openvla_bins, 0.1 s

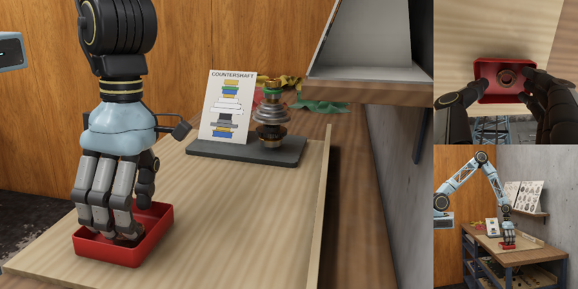R -138 103 588, -2 96 30, -31 28 -91, 73, tips 0 -48 175, 30 40 178, 0 49 178, -30 40 178. Camera 373, -2 -93 -37

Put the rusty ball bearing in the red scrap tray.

129 114 123 128 128 128 108 128 129 128 128 128 128 128 128 128 128 128 128
